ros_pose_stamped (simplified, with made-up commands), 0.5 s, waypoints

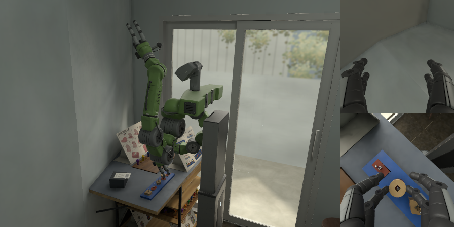R 318 -199 69, -28 -28 -92, -71 70 0, 56, tips 18 -36 147, 18 35 147, -18 27 150, -18 -26 150. L 262 287 1100, 66 -31 68, 26 -76 -60, 126, tips 18 74 147, 18 -74 147, -18 -74 147, -18 74 147. Base. Camera -486 1486 1099, 40 -87 -28, -91 -42 2
right_pose: {position: {x: 0.3178, y: -0.1988, z: 0.0686}, orientation: {x: 0.378, y: -0.904, z: 0.076, w: 0.185}}
right_gripper: {position: 0.0555}
right_thumb: {thumb_x: 0.0184, thumb_y: -0.0360, thumb_z: 0.1469}
right_index: {index_x: 0.0184, index_y: 0.0355, index_z: 0.1467}
right_middle: {middle_x: -0.0184, middle_y: 0.0267, middle_z: 0.1500}
right_ring: {ring_x: -0.0184, ring_y: -0.0262, ring_z: 0.1501}
left_pose: {position: {x: 0.2619, y: 0.2870, z: 1.1005}, orientation: {x: -0.306, y: 0.257, z: -0.886, w: 0.235}}
left_gripper: {position: 0.1261}
left_thumb: {thumb_x: 0.0184, thumb_y: 0.0740, thumb_z: 0.1466}
left_index: {index_x: 0.0184, index_y: -0.0739, index_z: 0.1466}
left_middle: {middle_x: -0.0184, middle_y: -0.0739, middle_z: 0.1466}
left_ring: {ring_x: -0.0184, ring_y: 0.0740, ring_z: 0.1466}
base: {forward: 0.0000, left: 0.0000, turn_left: 0.000}

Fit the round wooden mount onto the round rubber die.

right_pose: {position: {x: 0.3175, y: -0.1985, z: 0.0551}, orientation: {x: 0.377, y: -0.904, z: 0.076, w: 0.184}}
right_gripper: {position: 0.0557}
right_thumb: {thumb_x: 0.0184, thumb_y: -0.0353, thumb_z: 0.1469}
right_index: {index_x: 0.0184, index_y: 0.0357, index_z: 0.1468}
right_middle: {middle_x: -0.0184, middle_y: 0.0135, middle_z: 0.1471}
right_ring: {ring_x: -0.0184, ring_y: -0.0130, ring_z: 0.1471}
left_pose: {position: {x: 0.2618, y: 0.2870, z: 1.1005}, orientation: {x: -0.307, y: 0.257, z: -0.886, w: 0.234}}
left_index: {index_x: 0.0184, index_y: -0.0741, index_z: 0.1465}
left_middle: {middle_x: -0.0184, middle_y: -0.0741, middle_z: 0.1465}
left_ring: {ring_x: -0.0184, ring_y: 0.0741, ring_z: 0.1465}
base: {forward: 0.0001, left: 0.0000, turn_left: 0.000}
